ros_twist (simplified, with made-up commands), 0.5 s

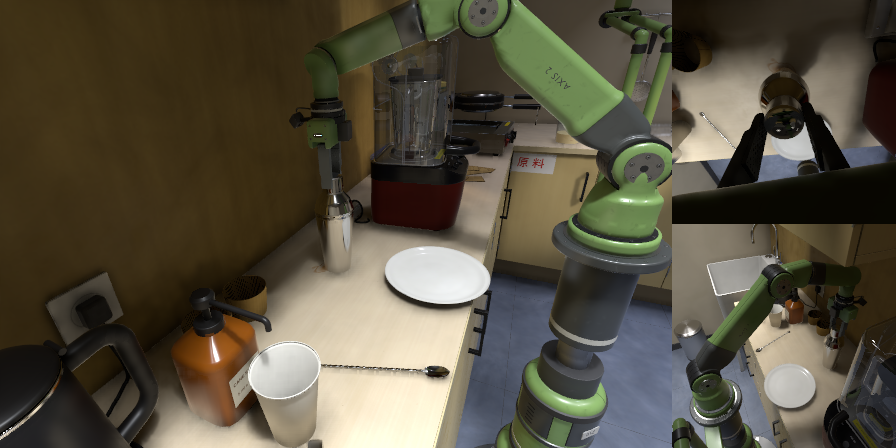R 506 68 211, 0 0 -100, 14 -99 0, 45. Camera 158 698 462, 43 -79 -43, -89 -46 -6

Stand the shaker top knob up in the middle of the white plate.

twist: {linear: {x: -0.100, y: 0.060, z: 0.044}, angular: {x: -0.01, y: 0.00, z: 0.06}}
gripper: {position: 0.030}
